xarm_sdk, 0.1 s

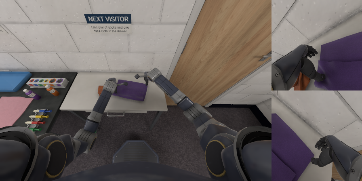R 616 -87 857, 4 1 -100, 100 6 4, 40, tips 15 19 125, 21 74 125, 4 75 125, -12 75 122, -28 76 110. L 586 177 827, 17 4 -99, -96 -23 -17, 80, tips 15 5 123, 21 -90 125, 4 -91 125, -13 -91 122, -28 -93 108. Base. Head 0 55. Camera 106 0 1459, 57 0 -82, 0 -100 0
right.set_servo_cartesian([615.7, -87.2, 856.8, 177.9, -0.2, 93.4])
right.set_gripper_position(357)
right.move_thumb(14.8, 19.1, 124.7)
right.move_index(20.9, 74.3, 125.2)
right.move_middle(4.2, 74.6, 125.4)
right.move_ring(-12.4, 75.0, 121.5)
right.move_little(-27.6, 76.4, 109.5)
left.set_servo_cartesian([585.7, 176.8, 826.6, -170.2, -0.1, -76.6])
left.set_gripper_position(708)
left.move_thumb(15.3, 4.5, 123.0)
left.move_index(21.1, -90.3, 125.3)
left.move_middle(4.0, -90.7, 125.1)
left.move_ring(-12.6, -90.8, 121.6)
left.move_little(-27.6, -92.7, 108.0)
base.move(0.0, 0.0, 0.0)
head.move(0.1, 55.0)

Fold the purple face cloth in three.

right.set_servo_cartesian([615.8, -87.1, 856.9, 177.9, -0.2, 93.4])
right.move_thumb(14.9, 18.9, 124.7)
right.move_index(20.8, 74.3, 125.9)
right.move_little(-27.6, 76.6, 109.5)
left.set_servo_cartesian([588.0, 177.0, 826.0, -170.0, -0.1, -76.6])
left.set_gripper_position(659)
left.move_thumb(15.4, -1.5, 124.0)
left.move_index(21.2, -90.1, 125.3)
left.move_middle(3.8, -91.2, 125.2)
left.move_ring(-12.6, -91.0, 121.6)
left.move_little(-27.5, -92.7, 108.0)
base.move(0.0, 0.2, 0.0)
